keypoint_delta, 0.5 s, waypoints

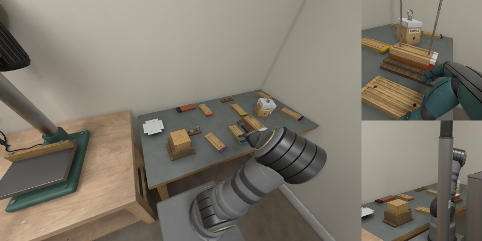R 395 574 471, -17 82 55, 96 0 29, 73, tips 13 -3 104, 17 82 105, 4 82 105. Base. Camera 630, 0 69 72, 100 0 0

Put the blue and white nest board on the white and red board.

R496542513499500498498500500t500500500i500500500m500500500 B500500500
